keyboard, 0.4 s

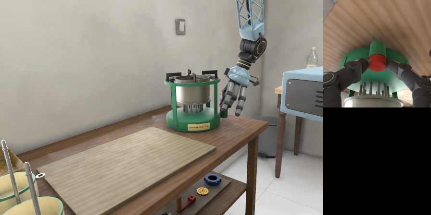R 270 274 1015, -42 91 -1, 1 0 -100, 31, tips 0 -28 176, 30 99 174, 0 26 179, -30 96 176. Camera 358, -2 26 97, 100 6 0

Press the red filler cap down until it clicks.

> d9 r36 z24 thumb 0 -13 0 index 0 20 -13 middle 0 12 0 ring 0 19 -11
